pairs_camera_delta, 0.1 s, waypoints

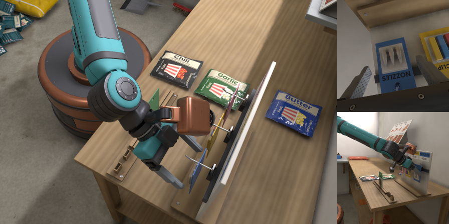R 43 119 612, 67 67 33, 46 -72 51, 89. Camera 730, 7 -55 -83

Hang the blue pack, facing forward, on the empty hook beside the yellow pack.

position x=-42 y=-37 z=-23 rotation rx=-0.1 ry=+0.1 rz=-0.1 grip=+1
